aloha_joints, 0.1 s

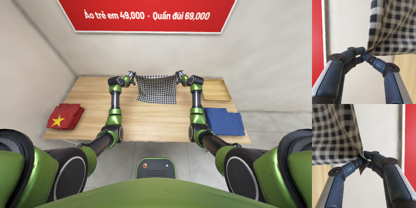R joints 6 25 81 20 -69 -31, 808 -187 1104, 90 40 -14, 12 6 99, 0, tips 0 -3 141, 12 4 144, -12 5 143. L joints 6 24 82 20 -70 -30, 803 190 1100, 91 -39 -14, -13 5 -99, 0, tips 0 3 141, 12 -6 144, -12 -5 144. Torso joints 727. Base. Head 0 57. Camera 105 0 1719, 54 0 -84, 0 -100 0
[0.101, 0.427, 1.430, 0.357, -1.216, -0.524, 0.00, 0.000, 0.003, 0.141, 0.012, -0.006, 0.144, -0.012, -0.005, 0.144, 0.097, 0.441, 1.416, 0.357, -1.209, -0.535, 0.00, 0.000, -0.003, 0.141, 0.012, 0.004, 0.144, -0.012, 0.005, 0.143, 0.727, 0.000, 0.000, 0.000, 0.000, 1.001]

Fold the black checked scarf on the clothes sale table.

[0.102, 0.450, 1.383, 0.351, -1.203, -0.532, 0.00, 0.000, -0.017, 0.128, 0.012, 0.012, 0.135, -0.012, 0.011, 0.135, 0.092, 0.470, 1.368, 0.347, -1.199, -0.536, 0.00, 0.000, 0.016, 0.128, 0.012, -0.012, 0.135, -0.012, -0.012, 0.134, 0.727, 0.000, 0.000, 0.000, 0.000, 1.001]
